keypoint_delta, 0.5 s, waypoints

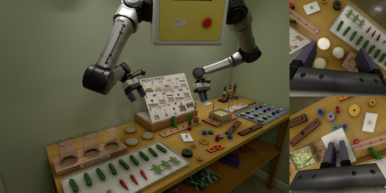R 387 377 1118, 18 87 -46, -93 0 -37, 12. L -35 315 966, 52 79 -32, -50 -2 -86, 94. Base. Camera 594, 0 31 95, 100 0 0

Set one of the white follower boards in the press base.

R599458570487500495508500505 L500500500500500500500500500 B500500500
